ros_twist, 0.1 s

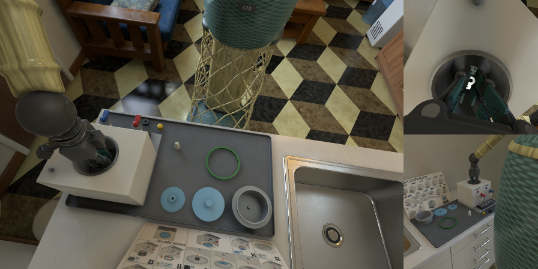R 792 -305 168, 0 0 -100, -90 -44 0, 11. Base. Camera 919 -3 708, -46 -6 -88, -24 97 6

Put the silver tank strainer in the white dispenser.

twist: {linear: {x: 0.000, y: 0.000, z: -0.077}, angular: {x: 0.00, y: 0.00, z: 0.00}}
gripper: {position: 0.000}
cmd_vel: {linear: {x: 0.000, y: 0.000}, angular: {z: 0.00}}
